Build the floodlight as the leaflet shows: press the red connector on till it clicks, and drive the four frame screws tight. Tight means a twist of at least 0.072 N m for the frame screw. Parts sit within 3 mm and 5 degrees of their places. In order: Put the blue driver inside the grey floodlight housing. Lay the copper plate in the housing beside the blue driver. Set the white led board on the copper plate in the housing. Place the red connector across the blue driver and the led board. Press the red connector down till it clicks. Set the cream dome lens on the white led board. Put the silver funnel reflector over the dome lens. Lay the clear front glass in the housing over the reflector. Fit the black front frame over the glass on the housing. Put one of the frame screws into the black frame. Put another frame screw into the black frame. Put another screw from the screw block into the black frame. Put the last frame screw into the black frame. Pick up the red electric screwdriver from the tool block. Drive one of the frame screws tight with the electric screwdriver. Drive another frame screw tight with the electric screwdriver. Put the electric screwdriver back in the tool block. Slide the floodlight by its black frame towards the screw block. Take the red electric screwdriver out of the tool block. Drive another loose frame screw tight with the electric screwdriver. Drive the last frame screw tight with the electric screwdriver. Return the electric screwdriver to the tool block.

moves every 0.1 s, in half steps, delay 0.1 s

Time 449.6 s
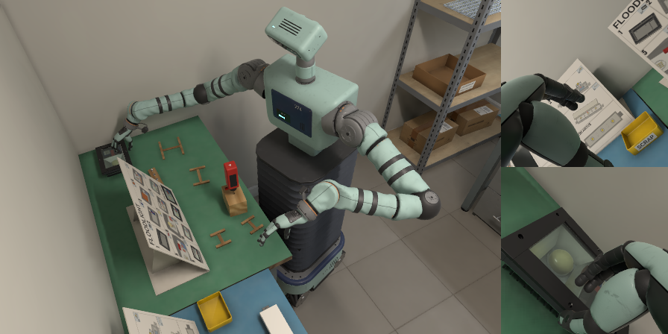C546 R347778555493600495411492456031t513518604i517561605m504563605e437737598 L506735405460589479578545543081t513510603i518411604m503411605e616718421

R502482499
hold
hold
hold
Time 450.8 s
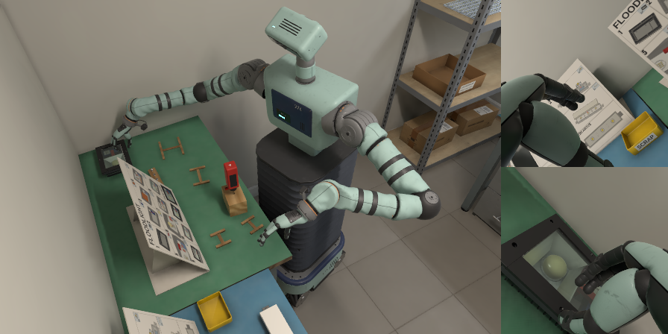C546 R347775555493600495411492456030t513518604i517561605m504561605e437736599 L506735405460589479578545543081t513510603i518411604m503411605e616718421

Rt500483501i498518501m500480483
Rt500477499i496523498m501477466
Rt500479498i496519497m502485467
Rm501495480
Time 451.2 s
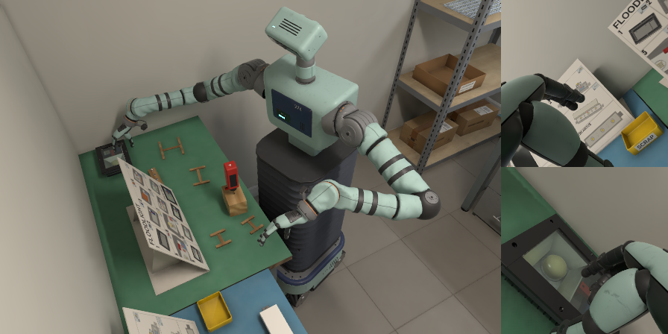C546 R347775555493600495411492456052t512496605i514585605m505536573e437736599 L506735405460589479578545543081t513510603i518411604m503411605e616718421

Rm500500490
hold
hold
hold
R522488491502502501500t500507501i500492501
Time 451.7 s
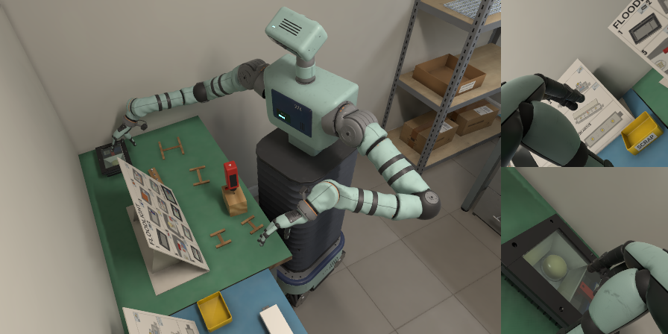C546 R347775555493600495411492456060t512490603i513589604m505536563e437736599 L506735405460589479578545543081t513510603i518411604m503411605e616718421

R547482482507502502500t501511498i500487494
R565476474511502503500t500514492i500485489
R578470468513502502500t500512487i500489487
R587468464513502502500t500510489i501490492
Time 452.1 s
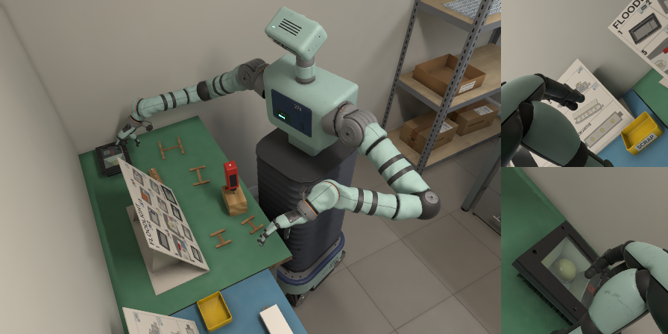C546 R358771550491600501410493457038t513504600i513572597m505536563e441737605 L506735405460589479578545543081t513510603i518411604m503411605e616718421

R589468463513504502500t501511493i501490497
R583468465513504502500t501510497i501490499
R572472470511502503500t501511499i501490500
R558478477509502502500t501509500i501495500
